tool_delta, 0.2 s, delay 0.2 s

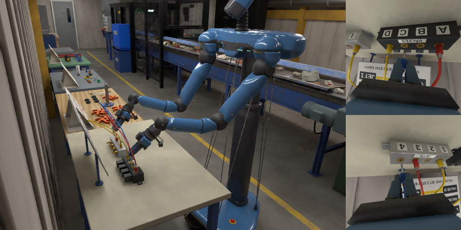R -353 683 1469, -48 71 -51, 73 0 -69, 14. L -206 685 1178, -70 71 -8, 12 0 -99, 14. Base. Camera 795, 0 37 93, 100 -1 0

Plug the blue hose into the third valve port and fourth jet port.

R502500501500500500486 L502498501500500500486
